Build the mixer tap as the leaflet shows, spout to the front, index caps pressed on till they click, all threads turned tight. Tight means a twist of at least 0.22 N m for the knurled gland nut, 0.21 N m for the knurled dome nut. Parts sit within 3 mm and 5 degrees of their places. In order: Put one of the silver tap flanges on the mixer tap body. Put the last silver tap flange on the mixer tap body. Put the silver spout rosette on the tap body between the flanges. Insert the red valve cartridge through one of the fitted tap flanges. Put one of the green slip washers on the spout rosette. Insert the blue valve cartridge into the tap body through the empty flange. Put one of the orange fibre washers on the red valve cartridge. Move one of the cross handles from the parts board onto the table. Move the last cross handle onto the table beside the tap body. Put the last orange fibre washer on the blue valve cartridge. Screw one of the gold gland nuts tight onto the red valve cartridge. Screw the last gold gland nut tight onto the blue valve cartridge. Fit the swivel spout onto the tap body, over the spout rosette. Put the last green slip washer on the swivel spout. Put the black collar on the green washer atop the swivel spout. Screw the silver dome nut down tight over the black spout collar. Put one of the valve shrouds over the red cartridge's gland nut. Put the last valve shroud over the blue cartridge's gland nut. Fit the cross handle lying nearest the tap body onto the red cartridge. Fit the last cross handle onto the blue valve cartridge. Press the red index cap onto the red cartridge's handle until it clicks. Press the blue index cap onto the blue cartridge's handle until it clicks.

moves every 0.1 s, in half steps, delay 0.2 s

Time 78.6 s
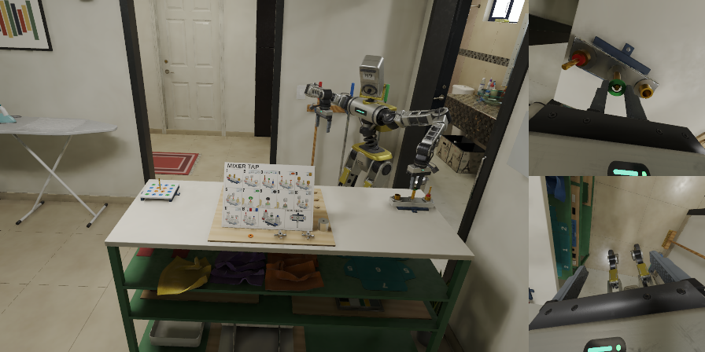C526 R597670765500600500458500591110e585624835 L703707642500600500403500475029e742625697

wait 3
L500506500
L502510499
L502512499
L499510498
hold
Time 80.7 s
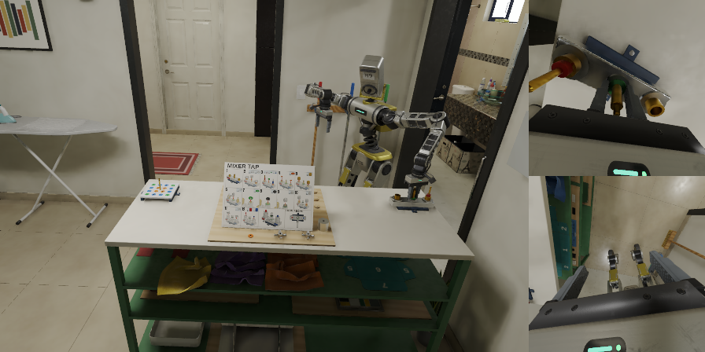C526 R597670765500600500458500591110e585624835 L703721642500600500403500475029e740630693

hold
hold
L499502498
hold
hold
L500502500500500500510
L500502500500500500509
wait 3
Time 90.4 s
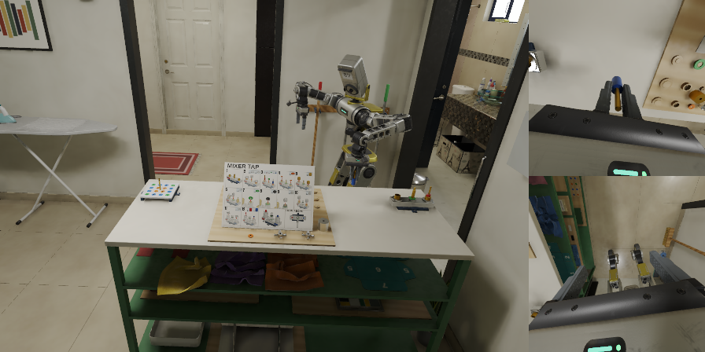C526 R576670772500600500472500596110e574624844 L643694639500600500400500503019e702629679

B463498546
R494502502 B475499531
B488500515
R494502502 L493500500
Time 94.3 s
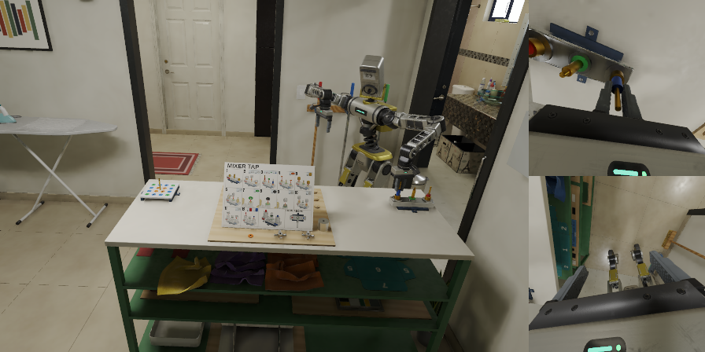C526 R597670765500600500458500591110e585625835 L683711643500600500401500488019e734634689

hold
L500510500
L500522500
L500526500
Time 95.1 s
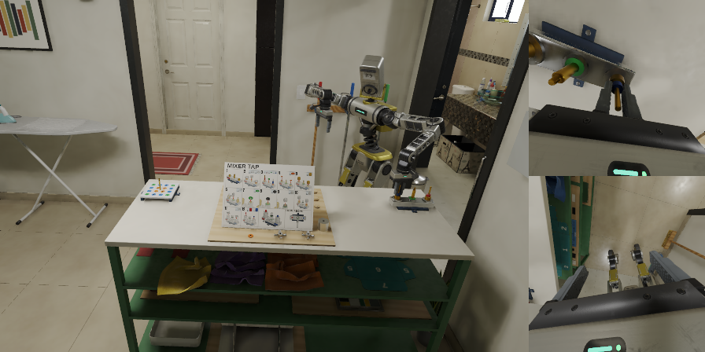C526 R597670765500600500458500591110e585625835 L683716643500600500401500488019e733636688

L500500500500500500510
L500500500500500500509
hold
hold
hold
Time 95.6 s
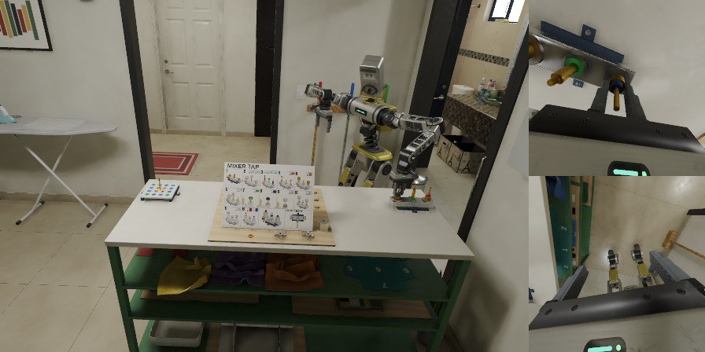C526 R597670765500600500458500591110e585625835 L683716643500600500401500488028e733636688

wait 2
L500480500500500500508
L498456501
L497430502500502500500
L492418503500510500500
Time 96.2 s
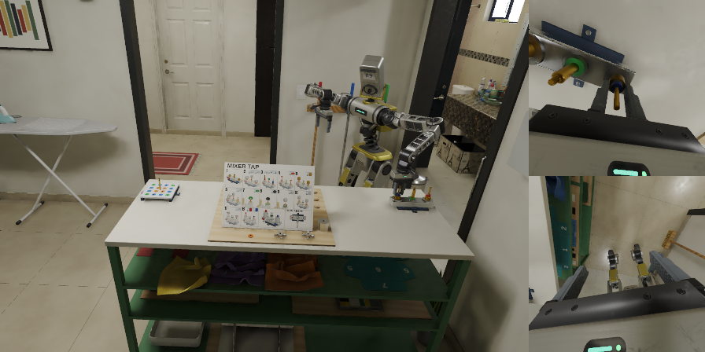C526 R597670765500600500458500591110e585624835 L683711643500600500401500488036e734634689

L476438508500538500500
L459472512500564500500
L451492514502578499500
L451498514500580500500
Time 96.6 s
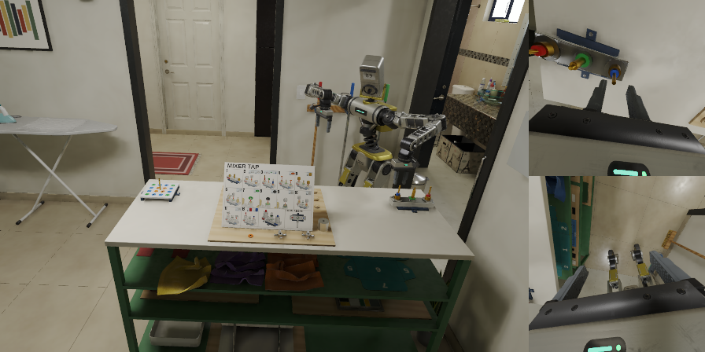C526 R597670765500600500458500591110e585625835 L678699645500600500401500514036e734634689

L449502515500580500500
L451504514500580500500
L463516510500580500500
L478528507500578500500
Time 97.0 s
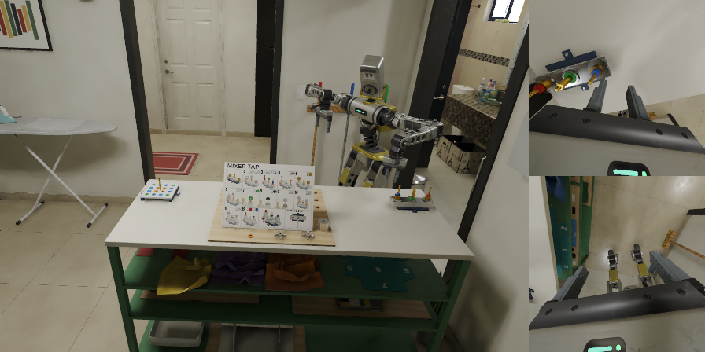C526 R597670765500600500458500591110e585624835 L667699648500600500427500568036e729645685

L488540504500578500500
L497550502500578500500
L500548500500574500500
L502542499500566500500
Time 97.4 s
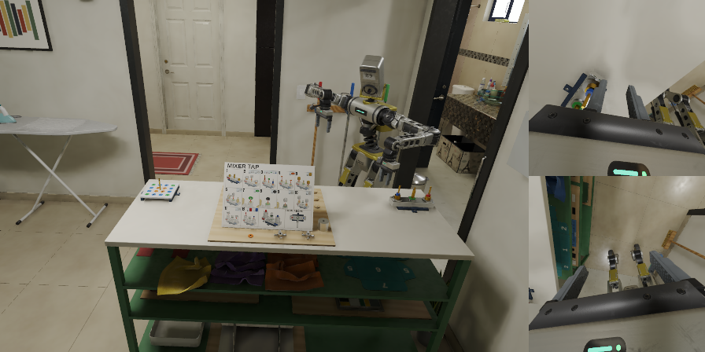C526 R597670765500600500458500591110e585624835 L663707649500600500478500597036e726649684

L500532500500548500500
L500522500500532500500
L500510500500516500500
hold
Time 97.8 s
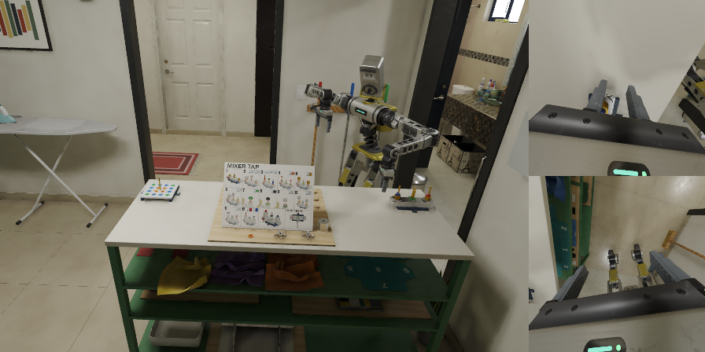C526 R597670765500600500458500591110e585625835 L664714649500600500513500599036e726651684

hold
L500500500500500500500 B501500499
B506500492
B515500479
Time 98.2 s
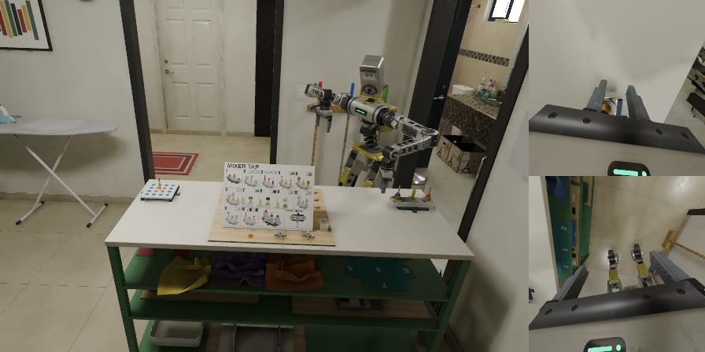C526 R597670765500600500459500591110e585625835 L663714649500600500518500598036e726651684

L496500501500500500500 B526499464
L493502500 B536498451
R494502502 B543498440
L496500501 B548497433
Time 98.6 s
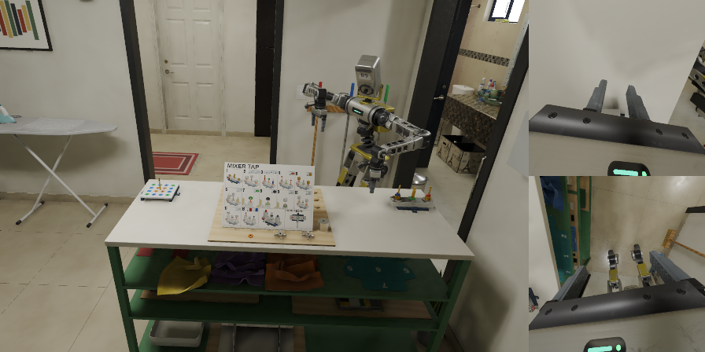C526 R581670772500600500470500595110e579624842 L632715648500600500530500595036e703651677

B550497430
B550497430
R501500502 B548497432
B543497439
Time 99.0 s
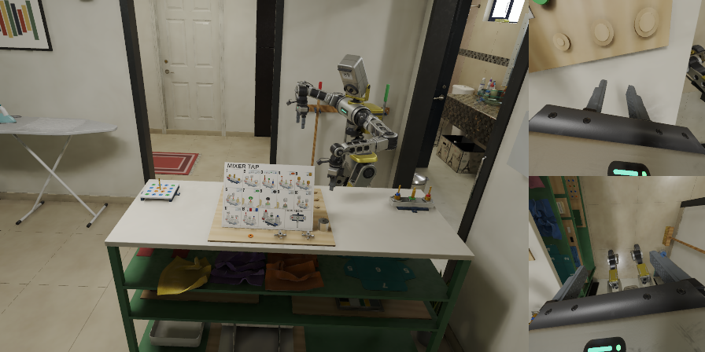C526 R554670788500600500491500600110e567625857 L578715657500600500550500587036e655651669

B536498449
B527499461
R503498498 L503498498 B517499475
L505498496 B507500490
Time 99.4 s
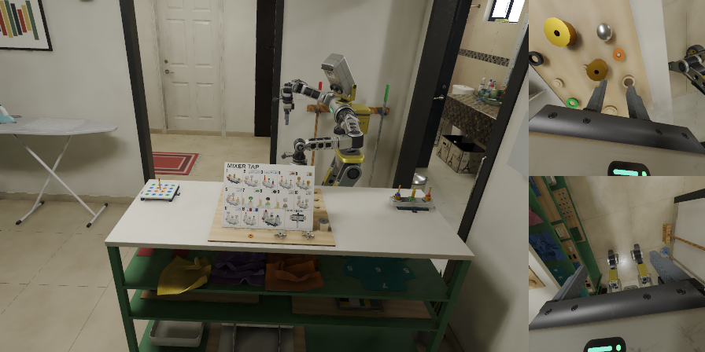C526 R539670803500600500505500600110e561625870 L543715669501600500561500579036e617651671

R503498498
hold
hold
hold
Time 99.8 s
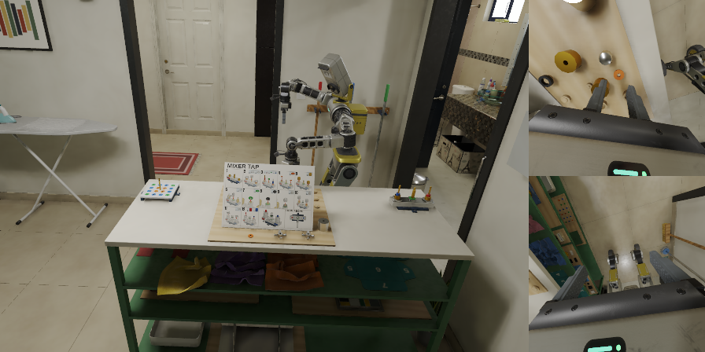C526 R539670803500600500506500600110e561625871 L542714669500600500562500578036e614651671

hold
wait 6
L502500499
hold
hold
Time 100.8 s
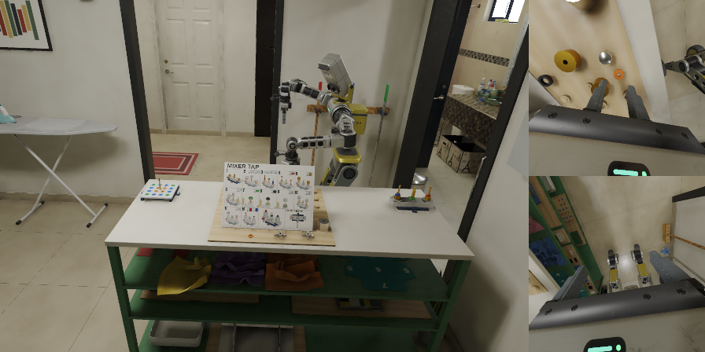C526 R538670803500600500506500600110e561625871 L542714670500600500562500578036e614651671

hold
L501516504
L500532507
L499548506
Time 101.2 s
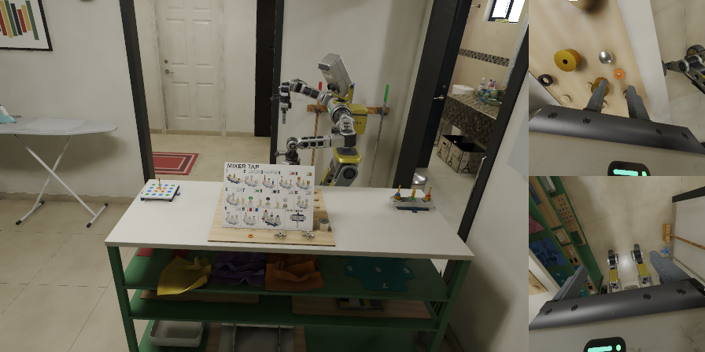C526 R538670803500600500506500600110e561625871 L542716670500600500562500578036e614651671

L498554504
L500548503
L500534500
L499516498
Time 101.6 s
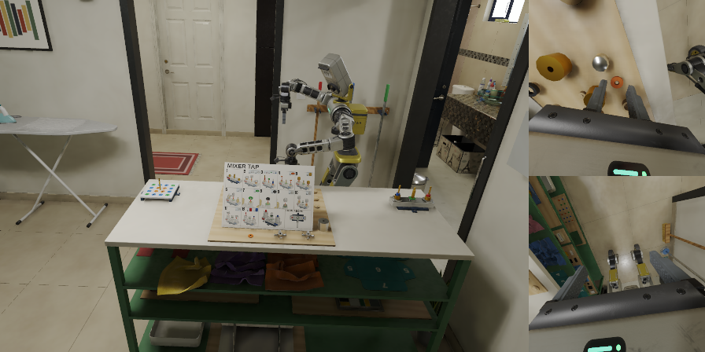C526 R538670803500600500506500600110e561625871 L542726671500600500562500578036e612655672

hold
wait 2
L500500500500500500481
hold
hold
